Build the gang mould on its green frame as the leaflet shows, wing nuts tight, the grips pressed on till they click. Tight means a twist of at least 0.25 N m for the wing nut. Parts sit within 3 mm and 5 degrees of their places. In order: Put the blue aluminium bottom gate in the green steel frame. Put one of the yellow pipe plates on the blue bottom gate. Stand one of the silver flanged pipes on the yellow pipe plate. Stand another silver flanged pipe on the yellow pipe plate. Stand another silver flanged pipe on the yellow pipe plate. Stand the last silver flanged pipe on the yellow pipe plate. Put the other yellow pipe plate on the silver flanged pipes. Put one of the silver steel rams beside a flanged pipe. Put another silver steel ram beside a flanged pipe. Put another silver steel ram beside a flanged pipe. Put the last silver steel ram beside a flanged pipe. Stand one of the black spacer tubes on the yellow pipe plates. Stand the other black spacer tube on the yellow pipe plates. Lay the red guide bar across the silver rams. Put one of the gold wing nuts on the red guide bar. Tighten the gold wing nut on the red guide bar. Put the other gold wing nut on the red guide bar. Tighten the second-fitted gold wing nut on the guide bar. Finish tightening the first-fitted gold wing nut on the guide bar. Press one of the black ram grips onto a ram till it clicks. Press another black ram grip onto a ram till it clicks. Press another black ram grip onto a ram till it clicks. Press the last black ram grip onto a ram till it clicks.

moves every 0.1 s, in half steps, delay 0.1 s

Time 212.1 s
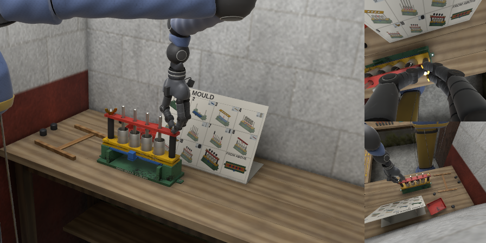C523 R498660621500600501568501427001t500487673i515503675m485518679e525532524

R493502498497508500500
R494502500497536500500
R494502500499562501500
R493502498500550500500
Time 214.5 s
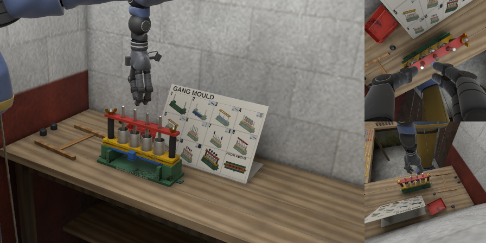C523 R461643640501600500543500410033t500472676i515527678m485527679e519518558

R397520555501526501500
R416524543500520500500
R442526529500514500500
R469532514501508501500
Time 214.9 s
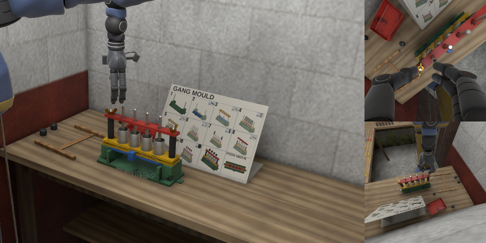C523 R441648651501600500526499404033t500472676i515527678m485527679e511521581

R487534504
R496524499
hold
hold
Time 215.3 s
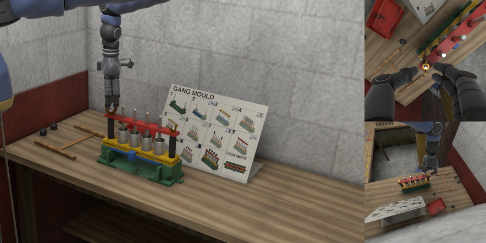C523 R437654653500600500523500403033t500472676i515527678m485527679e509527586

hold
hold
R497510500m500499499
R497524500i500499500
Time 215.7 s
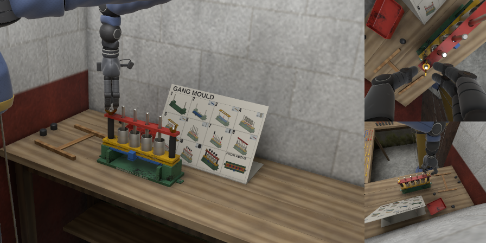C523 R437654653500600500523500403033t500472676i515527678m485527679e509527586

R499532499500498500500
R499528499
R496516499
hold
